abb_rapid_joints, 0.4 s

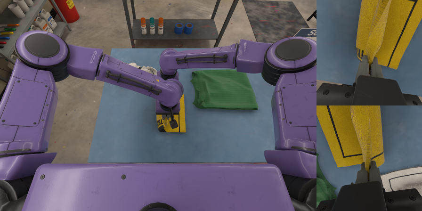R joints 100 17 60 87 -58 -73 -95, 506 -39 935, 0 3 -100, 0 100 3, 8. L joints 101 7 62 106 -65 -75 116, 362 -35 935, 0 3 -100, 1 -100 -3, 9. Torso joints 839. Base. Head 0 63. Camera 113 0 1535, 45 0 -89, 0 -100 0
T_ROB_R: MoveAbsJ [99.6,17.0,59.9,87.5,-57.6,-73.1,-94.9], vmax, fine, tool0;
T_ROB_R: g_MoveTo 7.8;
T_ROB_L: MoveAbsJ [101.3,7.4,62.4,106.1,-64.7,-74.9,116.5], vmax, fine, tool0;
T_ROB_L: g_MoveTo 8.7;
Set_torso [839.5];
Set_base [0.0,0.0,0.0];
Set_head [0.0,63.0];

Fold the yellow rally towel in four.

T_ROB_R: MoveAbsJ [97.1,24.5,58.3,90.9,-62.5,-67.2,-100.2], vmax, fine, tool0;
T_ROB_R: g_MoveTo 5.5;
T_ROB_L: MoveAbsJ [97.6,-3.2,61.2,95.3,-62.4,-76.3,116.9], vmax, fine, tool0;
T_ROB_L: g_MoveTo 4.1;
Set_torso [840.5];
